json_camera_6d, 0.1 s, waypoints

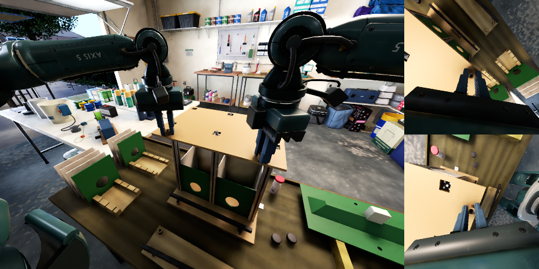R 137 44 305, 3 83 55, 8 55 -83, 16. L -103 -12 400, 1 82 57, -100 6 -6, 15. Base. Head 19 31. Camera 569, 0 -86 -51
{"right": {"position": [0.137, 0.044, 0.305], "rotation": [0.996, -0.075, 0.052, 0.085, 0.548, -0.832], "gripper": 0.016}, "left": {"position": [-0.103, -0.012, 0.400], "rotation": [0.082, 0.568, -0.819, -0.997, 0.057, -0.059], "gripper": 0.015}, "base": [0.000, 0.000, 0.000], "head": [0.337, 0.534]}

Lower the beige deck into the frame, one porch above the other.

{"right": {"position": [0.137, 0.049, 0.308], "rotation": [0.996, -0.074, 0.052, 0.085, 0.559, -0.825], "gripper": 0.000}, "left": {"position": [-0.103, -0.009, 0.402], "rotation": [0.084, 0.570, -0.817, -0.996, 0.068, -0.055], "gripper": 0.000}, "base": [0.000, 0.000, 0.001], "head": [0.337, 0.534]}
